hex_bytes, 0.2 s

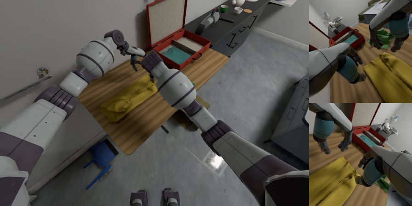R 5 618 618, -7 100 4, 44 0 90, 37, tips 21 29 153, 30 86 154, 6 87 155. L -100 616 713, 5 100 -8, -85 0 -53, 38, tips 21 -29 153, 30 -87 155, 5 -87 154. Base. Head 0 56. Camera 728, 0 83 56, 100 0 0

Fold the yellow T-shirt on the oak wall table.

800800800800800800B02800800800800800800800800800800800800800800800AEC8008008008008008008008008007DF8AE7A7800800
